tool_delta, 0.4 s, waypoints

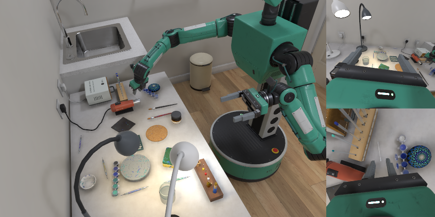R -233 881 1142, -28 91 30, 72 -1 70, 32. L 203 605 640, -97 11 -19, -19 5 98, 110. Base. Camera 1697, -5 67 74, 100 8 0

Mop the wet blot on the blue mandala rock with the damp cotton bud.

R503496562 L500500500500500500500 B500500500
